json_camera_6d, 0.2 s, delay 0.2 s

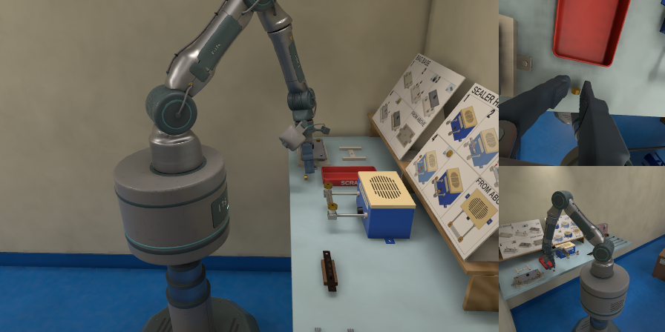R 213 13 1340, 15 96 25, -18 28 -95, 21. Base. Camera 644, -5 -90 -43
{"arm": {"position": [0.213, 0.013, 1.340], "rotation": [0.972, -0.102, -0.210, -0.175, 0.276, -0.945], "gripper": 0.021}, "base": [0.000, 0.000, 0.000]}

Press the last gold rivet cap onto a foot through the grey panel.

{"arm": {"position": [0.212, 0.014, 1.341], "rotation": [0.991, 0.010, -0.131, -0.128, 0.266, -0.955], "gripper": 0.021}, "base": [0.000, 0.000, 0.000]}
